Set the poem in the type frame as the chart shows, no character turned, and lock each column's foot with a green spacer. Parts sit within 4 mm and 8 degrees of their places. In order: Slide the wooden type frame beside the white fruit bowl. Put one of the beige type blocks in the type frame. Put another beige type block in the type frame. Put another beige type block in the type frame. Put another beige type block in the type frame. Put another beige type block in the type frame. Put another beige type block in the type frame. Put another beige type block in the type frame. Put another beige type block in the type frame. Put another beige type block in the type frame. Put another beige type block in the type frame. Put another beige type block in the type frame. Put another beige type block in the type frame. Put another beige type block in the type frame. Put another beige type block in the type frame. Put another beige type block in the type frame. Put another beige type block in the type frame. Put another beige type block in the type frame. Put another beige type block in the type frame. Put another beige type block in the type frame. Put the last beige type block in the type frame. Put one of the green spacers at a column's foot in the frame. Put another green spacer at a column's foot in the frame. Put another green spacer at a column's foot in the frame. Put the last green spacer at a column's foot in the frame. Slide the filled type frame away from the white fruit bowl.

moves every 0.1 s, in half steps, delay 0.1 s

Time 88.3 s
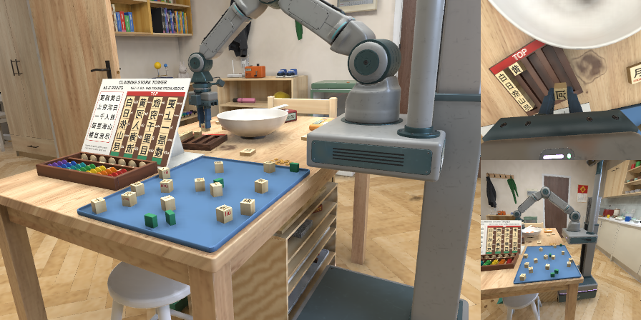C516 R466566585500600500578500438023e532455552

R447512576502452501500
R459514553502464501500
R474512531502478501500
hold
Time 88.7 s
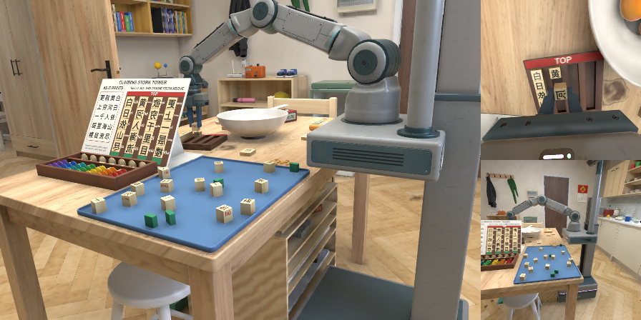C516 R456568600500600500594500466023e528473562

hold
R501498498500500500500
hold
hold
hold
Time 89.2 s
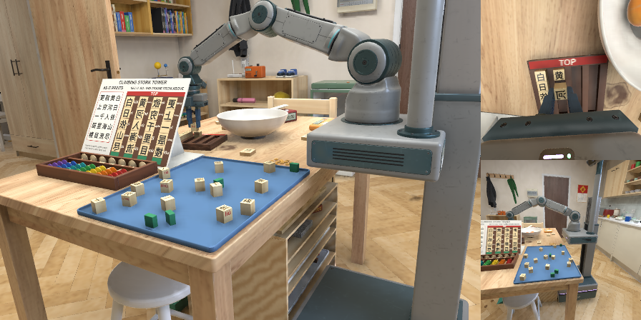C516 R456569601500600500595500468023e527475563

R498514499
R498526499
R498532499
R500526500
R501522503
